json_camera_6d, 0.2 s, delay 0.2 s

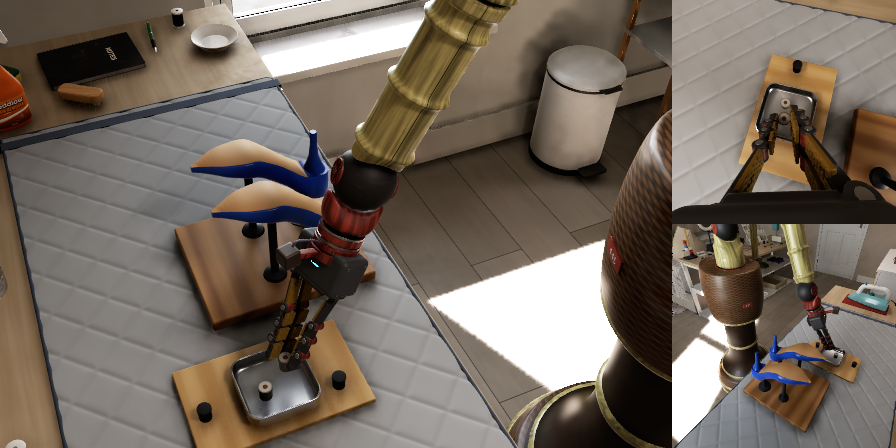R -65 177 1109, -37 85 38, -65 -53 54, 18. Camera 988, 1 -72 -70
{"arm": {"position": [-0.065, 0.177, 1.109], "rotation": [-0.663, 0.053, -0.747, -0.654, -0.528, 0.542], "gripper": 0.018}}

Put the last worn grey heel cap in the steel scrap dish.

{"arm": {"position": [-0.065, 0.185, 1.118], "rotation": [-0.662, 0.053, -0.747, -0.654, -0.528, 0.542], "gripper": 0.000}}
